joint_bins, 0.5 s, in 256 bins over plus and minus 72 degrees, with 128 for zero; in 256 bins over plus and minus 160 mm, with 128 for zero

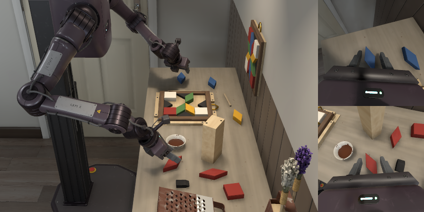R joints -39 49 34 104 -55 -3 -138, 412 -439 53, 59 30 -75, 44 -90 -1, 54. L joints 30 36 -69 108 18 -115 -74, 442 208 54, 25 62 -74, 93 -38 0, 54. Torso joints 810. Base. Camera 432 -1502 939, -5 84 -54, 100 5 -2

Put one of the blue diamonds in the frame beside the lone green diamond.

128 128 128 128 128 128 128 125 125 127 126 123 128 134 131 125 128 128 128 128
